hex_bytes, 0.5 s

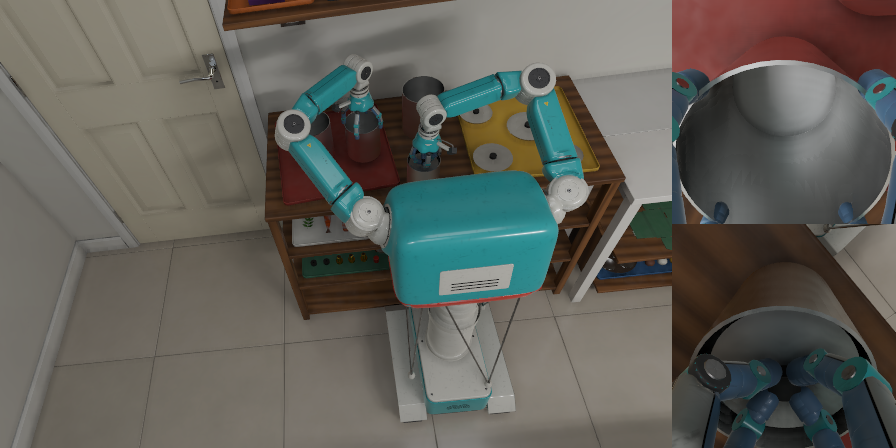R 158 1150 1075, -5 100 6, -100 -4 -6, 12, tips 0 -11 121, 12 0 121, 0 14 122, -14 0 122. L -33 1114 1233, -1 100 -1, -96 0 28, 111, tips 0 62 124, 62 0 124, 0 -62 124, -62 0 124. Base. Camera 1267, -9 80 59, 99 11 0

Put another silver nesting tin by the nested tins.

800800800800800800FFF800800800800800800800800800800800800BCA6167958008008003D2800800800800800800800800800800800800800800800
